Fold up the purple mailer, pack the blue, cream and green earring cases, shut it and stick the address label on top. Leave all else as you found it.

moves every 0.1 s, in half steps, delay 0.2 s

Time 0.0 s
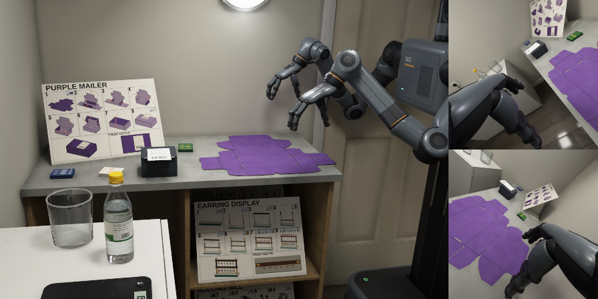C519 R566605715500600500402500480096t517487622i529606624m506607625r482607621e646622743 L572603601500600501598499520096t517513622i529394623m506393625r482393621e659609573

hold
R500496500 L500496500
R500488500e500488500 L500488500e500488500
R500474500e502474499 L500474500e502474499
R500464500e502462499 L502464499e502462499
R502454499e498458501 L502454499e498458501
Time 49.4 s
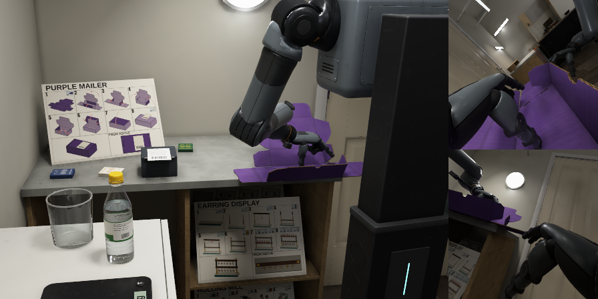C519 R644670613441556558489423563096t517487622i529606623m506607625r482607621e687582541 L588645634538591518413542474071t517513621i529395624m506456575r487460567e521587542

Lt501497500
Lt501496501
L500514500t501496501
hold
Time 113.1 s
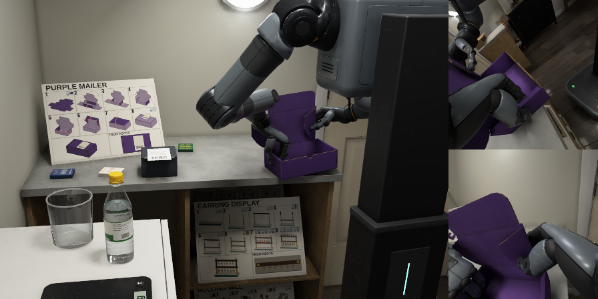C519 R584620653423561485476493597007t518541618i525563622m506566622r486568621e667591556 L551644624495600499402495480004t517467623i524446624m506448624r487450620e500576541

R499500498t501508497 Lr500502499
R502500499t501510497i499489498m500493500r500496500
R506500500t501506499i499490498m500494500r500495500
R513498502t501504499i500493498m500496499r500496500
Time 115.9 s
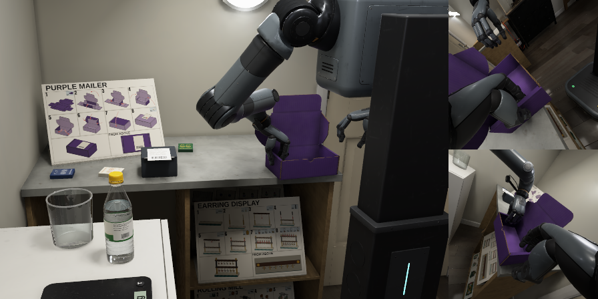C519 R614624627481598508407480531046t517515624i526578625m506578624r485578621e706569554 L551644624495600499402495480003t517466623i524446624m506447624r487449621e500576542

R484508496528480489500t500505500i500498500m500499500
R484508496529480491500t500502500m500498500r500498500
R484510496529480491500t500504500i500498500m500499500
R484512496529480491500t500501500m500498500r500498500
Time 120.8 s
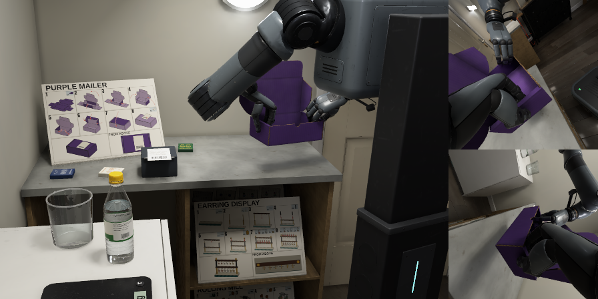C519 R582612644473579555410501456004t517538621i525558623m506560623r486557621e696564595 L533615624495600498408495462003t517467623i524446624m506447624r487449621e494570533

R495498497 B500500577
L502498499 B500500580
B500500580
B500500579
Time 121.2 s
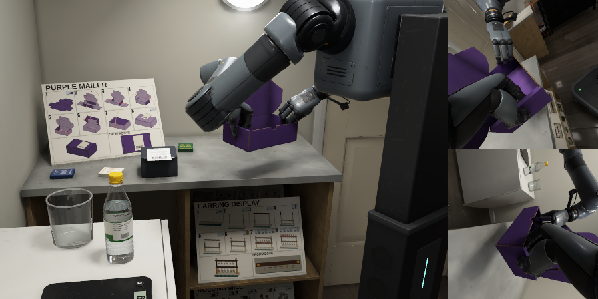C519 R555612636461579548423501436004t517538621i525558623m506560623r486557621e678564614 L513615606496600497419495442003t517467623i524446624m506447624r487449621e496570508

Ri499484494m500496498r500499500 B500500576
B500500572
B500500567
Rr500501500 B500500560
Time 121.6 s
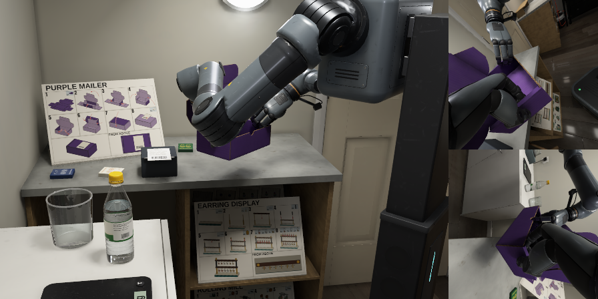C519 R531612622451579538439501420004t517538622i525558624m506560622r486558621e655564629 L497615583497600496435495425003t517467623i524446624m506447624r487449621e503570483

R499498498 B500500552
B500500542
Rr500498499 B500500532
R502498499 L504498505 B500500522
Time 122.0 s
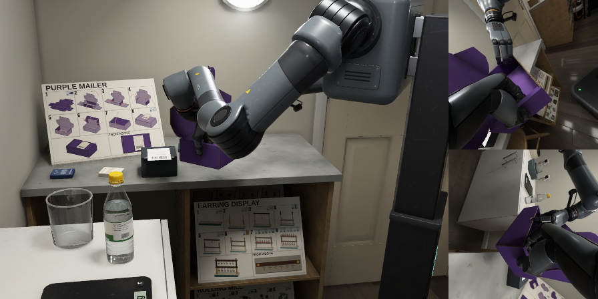C519 R516612609446579529453501412004t517538622i525558624m506560622r486558621e638564636 L489615564498600495448495415003t517467623i524446624m506447624r487449621e511570468

B500500512
L504498505 B504500503
B515500500
R498500501 L500498506 B531500500
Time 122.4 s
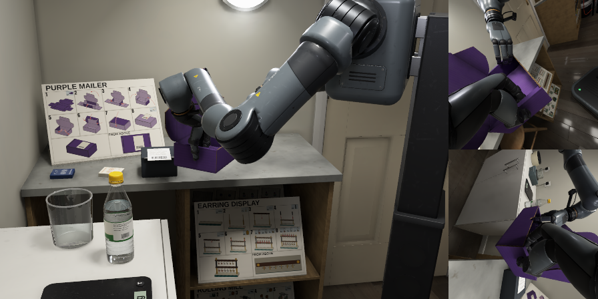C519 R513612605445579527457501410004t517538622i525558624m506560622r486558621e633564638 L487615560498600495452495413003t517467623i524446624m506447624r487449621e513570464

B544500502
B552500503
B554500503
B550500503
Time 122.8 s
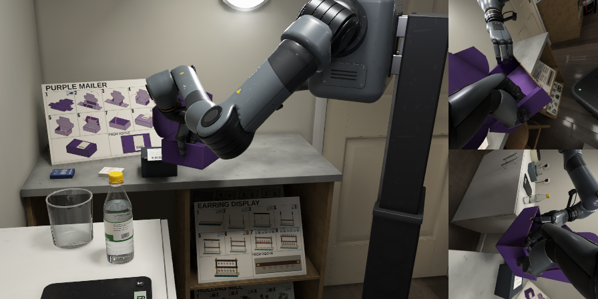C519 R497612612444579527457501410004t517538622i525558624m506560622r486558621e617564645 L471615567497600495452495413003t517467623i524446624m506447624r487449621e498570471

B540500502
B525500502
B509500500
B501500494
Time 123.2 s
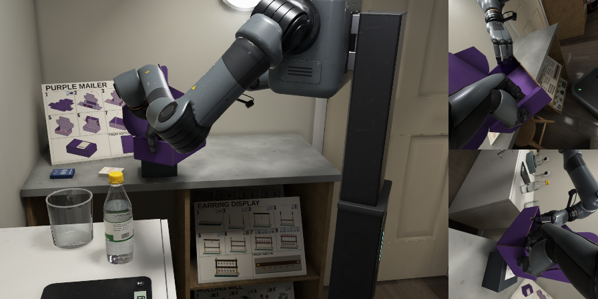C519 R479612619445579526458501409004t517538622i525558624m506560622r486558621e600564652 L454616574498600495452495412003t517467623i524446624m506447624r487449621e482570478

B500500483
B501500470
Rt504525488i499484492r500499500 B502500459
R497502503 L498502509 B503500450
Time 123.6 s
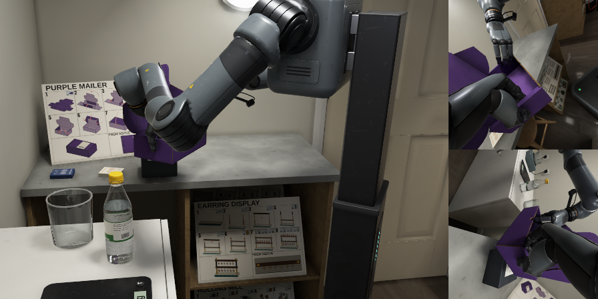C519 R484611622445579529454501411004t517538622i525558624m506560622r486558621e604564651 L456615578497600496449495414003t517467623i524446624m506447624r487449621e479570482

B503500442
B503500435
L507494502 B504500430
R501498498 B504500425
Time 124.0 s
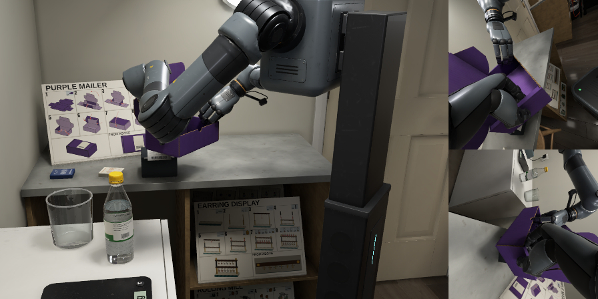C519 R497612637451579537440501420004t517538621i525558623m506560622r486558621e621563645 L463615598497600496435495424003t517467623i524446624m506447624r487448621e469570499

Rr500500501 B504500422
L503500503 B504500420
B505500422
Rt505525489r500503501 Lt503470487i499515493m500509495r500504498 B504500423
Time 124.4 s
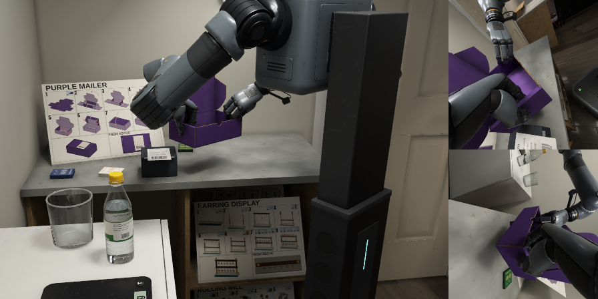C519 R520612653461579548423501436004t517538621i525558623m506560622r486558622e643563631 L477615623496600497419495441003t517467623i524447624m506447624r487448621e460570525

B504500427
B504500431
Ri499484493r500497498 B503500439
B503500447
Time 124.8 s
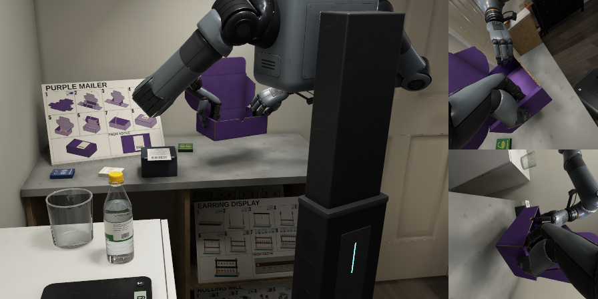C519 R545612662473579555411500455004t518538622i525558623m506560622r486561623e659563614 L497615642495600498408495461003t517467623i524447624m506447624r487449621e458570550

Rr500496498 B503500456
Rr500495498 L502498499 B502500466
R495498497 B501500477
L501498498 B500500489
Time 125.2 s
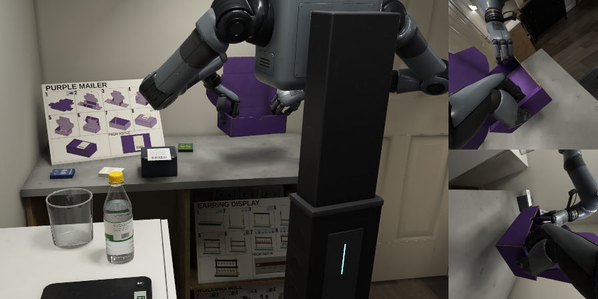C519 R561612665481579558405501468004t518538622i525558623m506560622r486557621e668563601 L511615652495600498404494474003t517467623i524446624m506447624r487449621e460570567

R493498498t504525488i499483493r500498500 L499498498
L499498498
hold
R498498499r500501500
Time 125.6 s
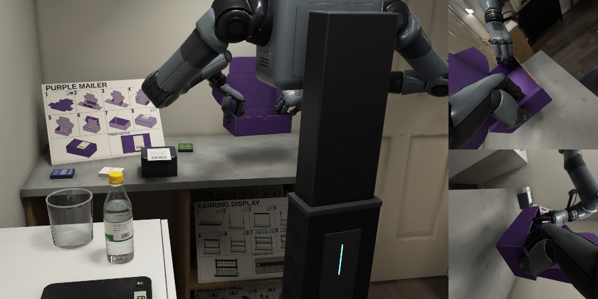C519 R563612665482579559405501470004t518538622i525558623m506560622r487557621e669564599 L512615653495600499403495476003t517467623i524446624m506447624r487449621e460570569

hold
hold
Rr500498499
hold
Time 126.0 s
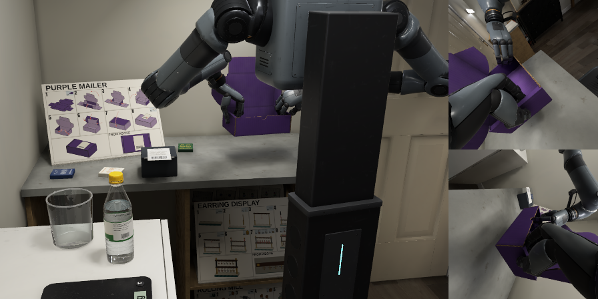C519 R563612665482579559405501470004t518538622i525558624m506560622r486558621e668564599 L512615653495600498403495476003t517467623i524446624m506447624r487449621e460570568

hold
R503510511 L510508512
R511522528 L516520526
R516534545498498501500 L523534543
R521544556 L527544555500498500500
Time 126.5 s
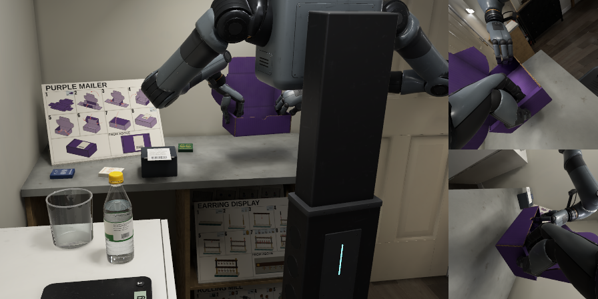C519 R564613667482579559405501470004t518538622i525558624m506560622r486557621e668563601 L513616654495600499403495476003t517467623i524446624m506447624r487449621e462570571

R523552562501498502500t503522490i499484493r500499500 L529552560
R522558558t504525488i499483492m500495498 L530558558502498499500
R518562545500498500500 L524562545
R511564530 L517564530
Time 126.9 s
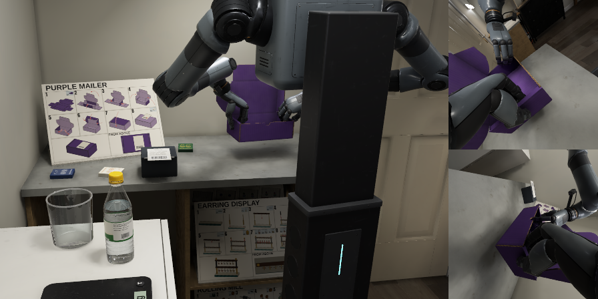C519 R569624679481579558405500468004t517538622i525558624m506560622r486558621e667560609 L518627666495600498403494475003t517467623i524446624m506447624r487449621e470571582

R504556513 L511556516
R499542502 L506542505
R498530499 L504530501
R497522497 L504520499
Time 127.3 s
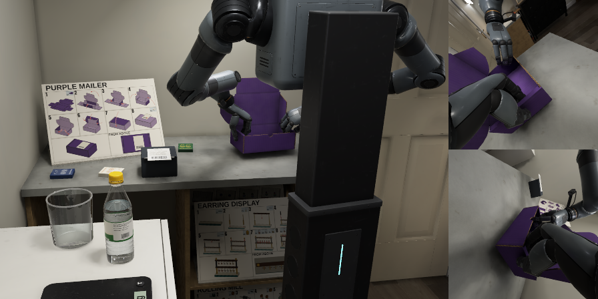C519 R571637685480579558405500468004t518538622i525558623m506559622r486558621e663562613 L521640672495600498403495474003t517467623i524446624m506447624r487449621e477572586

L504510499
hold
L504500501
hold
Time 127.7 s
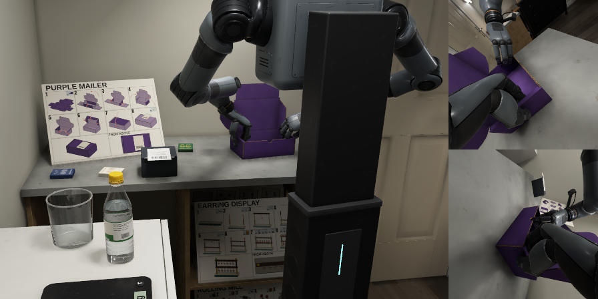C519 R571640685480579558405500468004t517538622i525558623m506559622r486558621e662562613 L521644671495600499404495474003t517467623i524446624m506447624r487449621e478573586

Lt502477492i499512495m500507496r500502499
Lt501492498i500504499m500502499r500501500
Lt500501500i500499500m500499500r500499500
Lm500498500r500498500
Rr500500501 Lt500501500i500498500m500498500r500498500
Lt500501499i500497500m500497500r500497500
R499504498 Lt500503499i501492500m500492500r499493500
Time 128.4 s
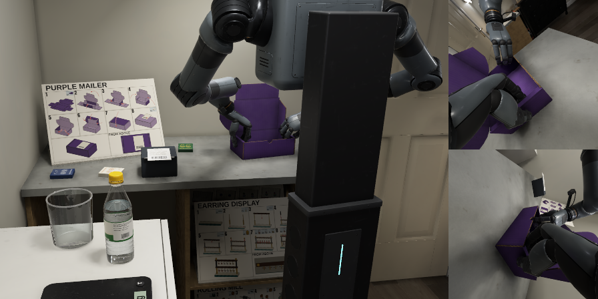C519 R571640685480579558405500468004t517538622i525558623m506559622r486558621e662563613 L521644672495600499403495474008t517471624i524445624m506446624r487448621e478573586

Rr500502500 Lt500507499i501488500m500487500r499487500
Lt500507500m500489501
Lt500504500i501493500m500493501r499490500
Rr500497499 Lt500499500
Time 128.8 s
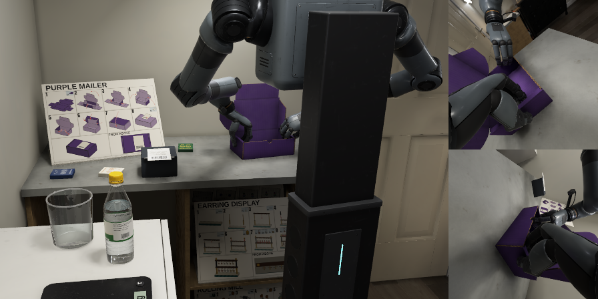C519 R571640685480579558405500468004t517539622i525558623m506560623r486559622e662563613 L521644672495600499403495474023t517476623i525436624m506436624r486438621e478573586

Rt504524489i499483493m500496499r501493497 Lt500497500
Rm500496498r500495498 L498498501
L500486500
L499470496t500503500i500496500m500496500r500497500
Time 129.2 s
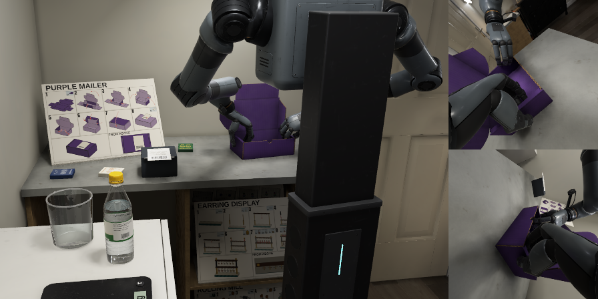C519 R571640685480579558405500468004t517539622i525558623m506560623r486558621e662563613 L521644672495600499403495474028t517476623i525432624m506432625r485431621e478573586

L493448485507500504500t500505500i501494500m500494500r500494500
L485432471516498506500t500503500i500497500m500496500r500497500
Rt505525488i499483492m500495498r500498500 L464438450t500506500i501494500m500493500r499494500
L441454436504500501500t500503500i500498500m500497500r500498500
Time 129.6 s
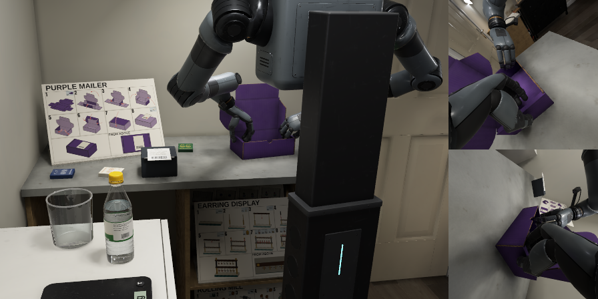C519 R571640685480579558405500468004t517539622i525558624m506560622r486558621e662562613 L521635670493600503404494474034t517479623i526427624m506428625r485427621e471573580

L422476442500500500500t500508500i501493500m500493500r499493500
Rr500499500 L407492455498498501500t500502500i500498500m500498500r500498500
L399500462500492500500t500507500i501493500m500494500r499493500
Rr500501500 L400500465500486500500t500502500i500498500m500498500r500498500
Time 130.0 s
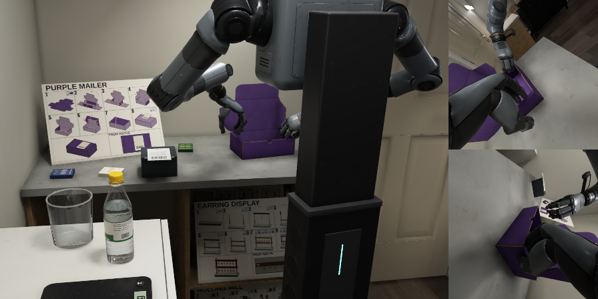C519 R571640685480579558405500468004t517539622i525558623m506560622r486558621e662563613 L507626658492599507404494473045t517484623i526422624m506422625r485422621e460571565

L400500465500482500500t500507500i501493500m500493500r499493500
L400502465502480499500t500502500i500499500m500498500r500499500
Rr500497499 L400502465502476501500t500507500i501494500m500494500r499494500
L400500465502472501500t500502500i500499500m500499500r500499500
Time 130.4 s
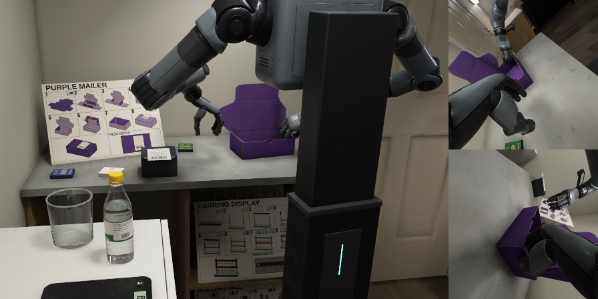C519 R571640685480579558405500468004t517539622i525558623m506560623r486559622e662563613 L484626650492599507408495462056t517489623i527417625m506417625r484417621e453567552

L400500465504470501500t500507500i501494500m500494500r499493500
L400502465504468501500t500501500i500499500m500499500r500498500
Ri499482492r500499500 L400502465502468501500t500506500i501494500m500494500r499494500
L400502465502468501500t500501500i500498500m500498500r500499500
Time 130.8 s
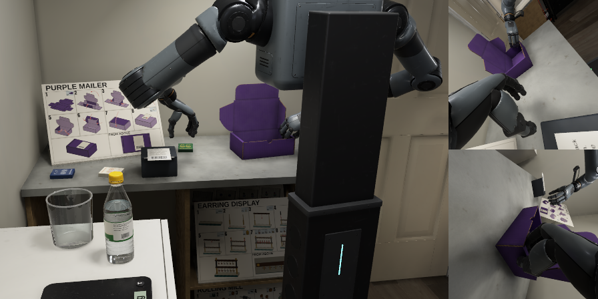C519 R571640685480579558405500468004t517539622i525558623m506560623r486558621e662563613 L462626642490599508418496443065t517494623i527413625m506413625r484412621e449563539

L402500467505466503500t500505500i500495500m500495500r500496500
L400500467505464503500t500502500i500499500m500498500r500499500
L402500467502466501500t500503500i500497500m500497500r500497500
L400502465502468501500
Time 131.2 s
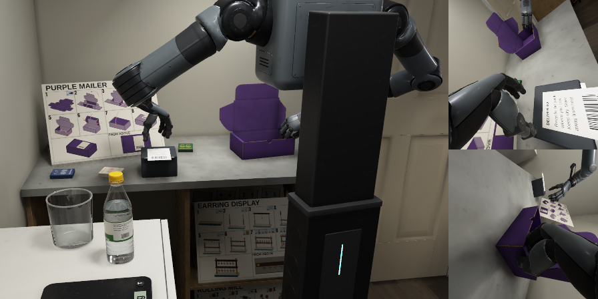C519 R571640685480579558405500468004t517539622i525558623m506560623r486558622e662563613 L440626635487599508435497424073t516498623i528409625m506409625r483409621e448559530

L400502467504468501500r500498500
L402502467504468501500
L405502468503470503500
L407508468503470503500
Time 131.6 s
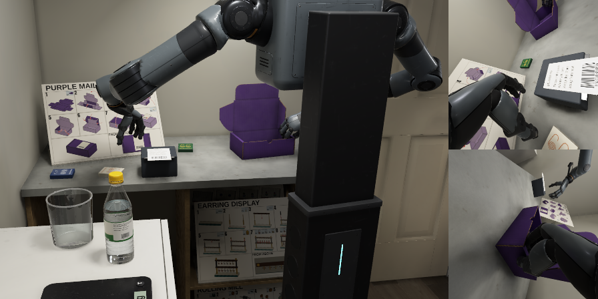C519 R571640685480579558405500468004t517539622i525558623m506560623r486558622e662563613 L418627628485599507456500410077t516500623i528407625m506407625r483407621e448557526

Rr499500500 L409512469504470501500
L409516469504470501500
L410518471503470503500
L410522471503468503500
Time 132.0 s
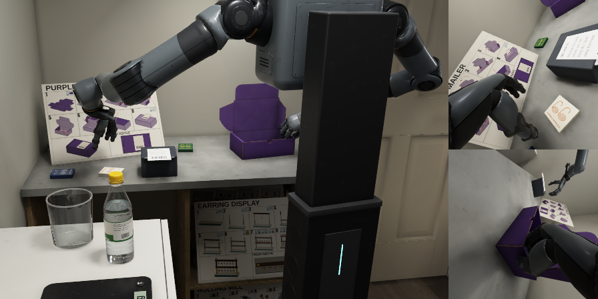C519 R571640685480579558405500468004t517539622i525558623m506560623r486558622e662563613 L397628621482598506478502403077t516500623i528407625m506407625r483406621e449558527

L412522472502468501500
L419522472502470501500
L432520477503474503500
L451514483503480503500
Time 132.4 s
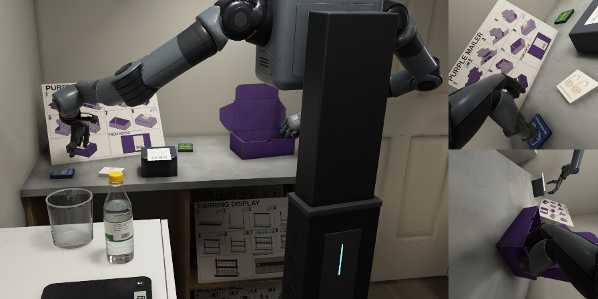C519 R571640685480579558405500468004t517539622i525558623m506560623r486559622e662563613 L378633614481598504501504400077t516500623i528407625m506407625r483406621e448560534

L475508493
hold
hold
hold
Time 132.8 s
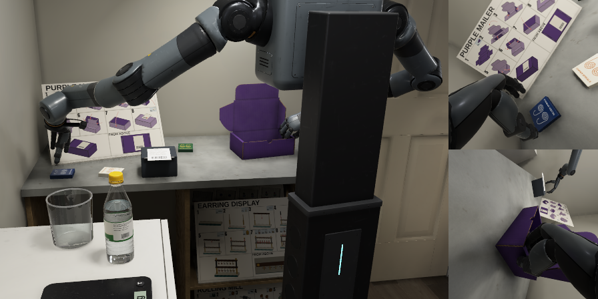C519 R571640685480579558405500468004t517539622i525558623m506560623r486559622e662563613 L369636611479598503513506401077t516500623i528407625m506407625r483406621e448560538

L498518501
L496540501
L496558501
L496564501t501496500i500503500m500502500r500503500
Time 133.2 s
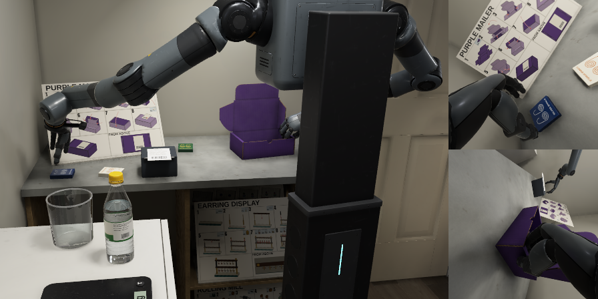C519 R571640685480579558405500468004t517539622i525558623m506560623r486559622e662563613 L369639611479598503513506401077t516500623i528407625m506407625r483406621e448561541

L499550502t501491500i499509500m500508500r501509500
L501530502t500487500i499512500m500512500r501512500
L500514500t500488500i499512500m500512500r501512500
Lt500497500i500501500m500500499r500505500
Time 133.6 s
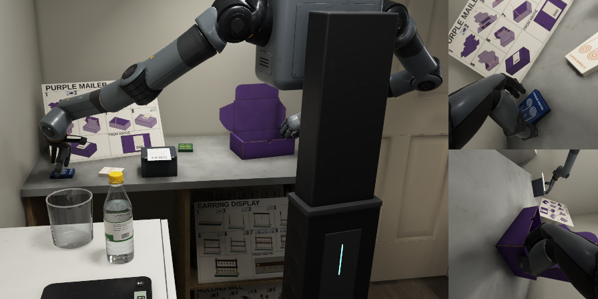C519 R571640685480579558405500468004t517539622i525558623m506560623r486559622e662563613 L368650611479598503513506401066t517495623i527412625m506411625r484412621e449563553

Lt501494500i500503500m500500499r500504500
Lt501488500i500505500m500500499
L500500500t501487499i499507500m500503500
L500488500t501487499i499508499m500504500
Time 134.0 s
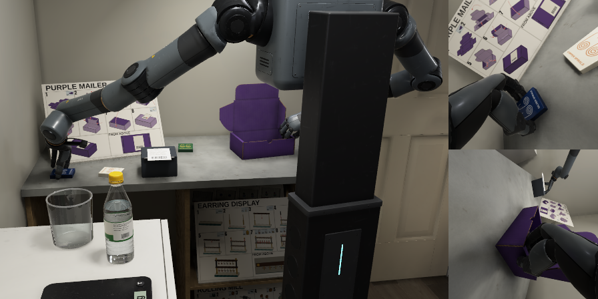C519 R571640685480579558405500468004t517539622i525558623m506560623r486559622e662563613 L368651611478598503513506401056t516489623i527417625m506416624r484420621e449562554

L501470502t501488499i499510499m500505500r500502500
L514444506499508498500
L533424513498518499500
L554424521495526497500t502487498
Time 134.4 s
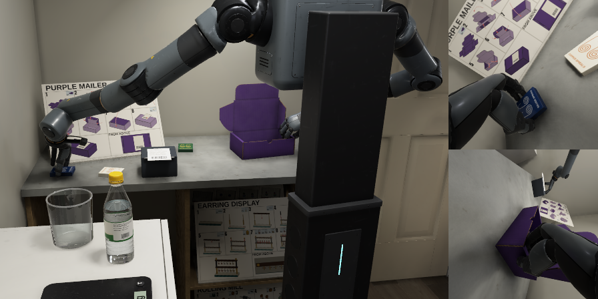C519 R571640685480579558405500468004t517539622i525558623m506560623r486559622e662563613 L369646611479598503512505401053t516487624i527418625m506417624r485422621e449563545

L571434527494534495500e490474447
L581448532494538495500
L588460534494538495500
L593476537495534497500
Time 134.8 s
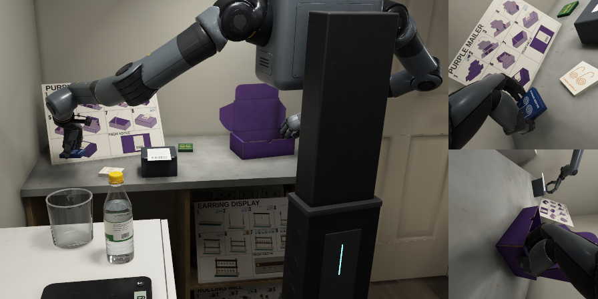C519 R571640685480579558405500468004t517539622i525558623m506560623r486559622e662563613 L382631616481598504491502400052t516487623i527418625m506417624r485423621e447558532

L599490539498532499500
L601498538498530499500
L599498537498528499500
L601498538499528498500
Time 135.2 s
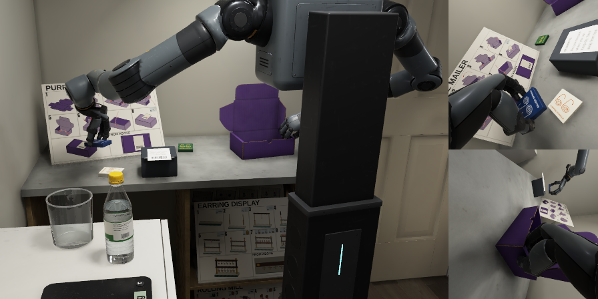C519 R571640685480579558405500468004t517539622i525558623m506560623r486559622e662563613 L403627624483598505466499406052t516487623i527418625m506417624r485423621e448558529

L601498538500526500500
L601498538500524500500
L599498537500524500500
L601498536500524500500
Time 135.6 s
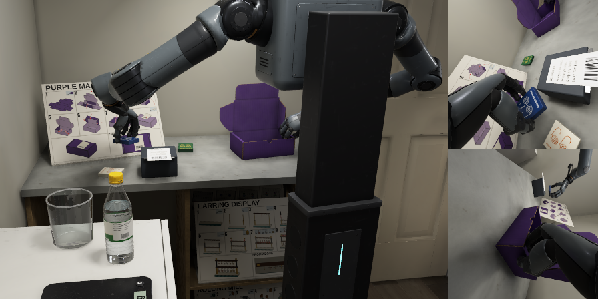C519 R571640685480579558405500468004t517539622i525558623m506560623r486559622e662563613 L425626632484599507448498415052t516487623i527418625m506417624r485423621e449560529

L601500536499524498500
Rt506525488m500494497r500501501 L599500537499522498500
L599498537500520500500
L601498536502520499500
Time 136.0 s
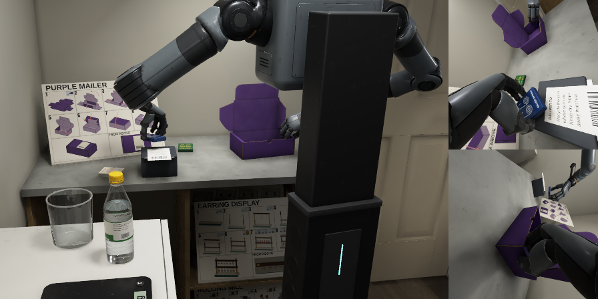C519 R571640685480579558405500468004t517539622i525558623m506560623r486559622e662563613 L448626639486599509433498426052t516487623i527418625m506417624r485423621e450563534

Rr500501500 L601498536502520499500
L601500536502520499500
Rt505524489m500496499r500497498 L601500536502520499500
Rr500495498 L601500536502518499500
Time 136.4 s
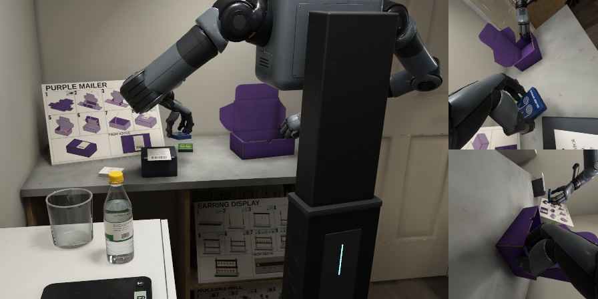C519 R571640685480579558405500468004t518539622i525558623m506560622r486560622e662563613 L470625647488598512422498437052t516487623i527418625m506417624r485423621e453568542

Rr500494498 L601498536502516499500
Rm500495498r500497499 L601498536502514499500
Rr500499500 L599500537502514499500
L601500536504514499500
